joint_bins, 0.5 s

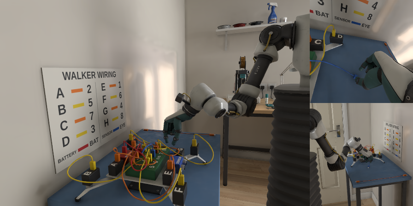R joints 19 15 86 -24 -92 96, 484 -442 54, 26 -3 -97, -12 -99 0, 9, tips 15 30 124, 16 64 126, 6 44 75, -10 40 66, -21 40 59. Torso joints 369. Base. Camera 1045 -26 324, -74 -65 -16, -65 76 -4

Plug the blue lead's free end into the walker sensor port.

124 125 112 125 145 137 24 128 128 128 128 128 128 128 128 128 128 128 128 128 128 128 128 128 128 128
